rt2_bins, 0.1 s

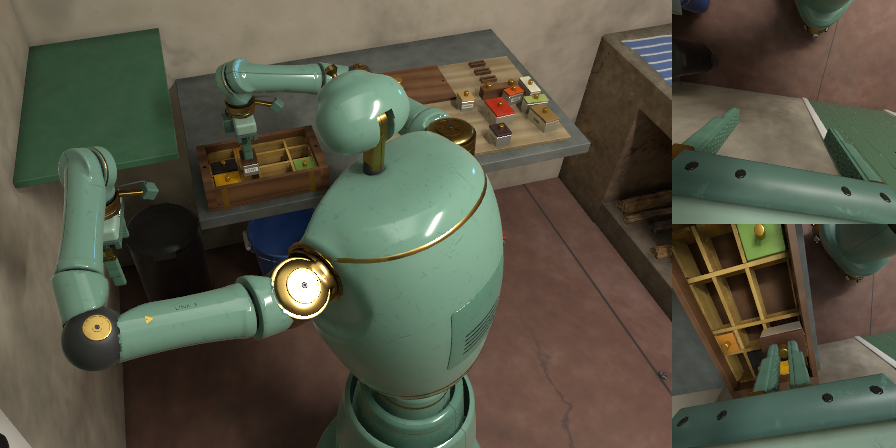R 570 -89 133, 0 0 -100, -82 57 0, 12. L 455 348 228, 0 0 -100, -76 65 0, 110. Base. Camera -369 694 1124, 45 -53 -72, -77 -63 -2

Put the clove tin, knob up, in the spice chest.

0 128 128 126 128 128 128 255 128 128 128 128 128 128 0 128 128 128
